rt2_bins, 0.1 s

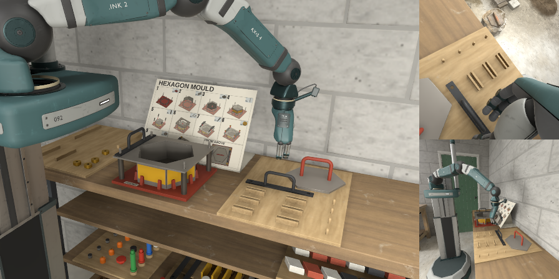R 476 525 153, -8 59 -80, 10 -79 -60, 33, tips 15 23 125, 21 71 125, 4 71 125. Base. Camera 621 -507 553, -33 88 -35, 93 36 3

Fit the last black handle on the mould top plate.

0 128 128 119 128 128 127 166 128 128 128 128 128 128 128 128 128 128 128 128
